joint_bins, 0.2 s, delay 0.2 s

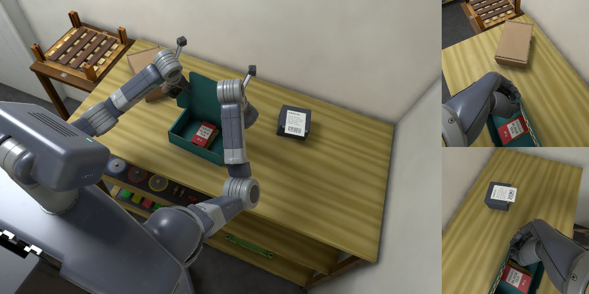R joints 15 63 -36 81 19 -115 122, 615 -165 186, 42 45 -79, 6 -88 -47, 8, tips 14 36 123, 21 56 125, 5 60 126, -12 63 122, -27 64 110. L joints 1 67 -38 72 20 -112 129, 625 51 186, 39 -48 -79, -13 -87 47, 8, tips 13 -35 124, 21 -56 125, 4 -60 126, -12 -64 122, -27 -67 109. Torso joints 545. Base. Camera -64 -339 1053, 50 17 -85, 42 -91 7

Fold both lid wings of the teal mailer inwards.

129 129 127 128 130 128 129 20 128 128 128 128 128 128 128 128 128 128 128 128 128 128 128 127 128 128 127 128 127 129 25 128 129 128 128 128 128 128 128 128 128 128 128 128 128 128 128 128 128 128
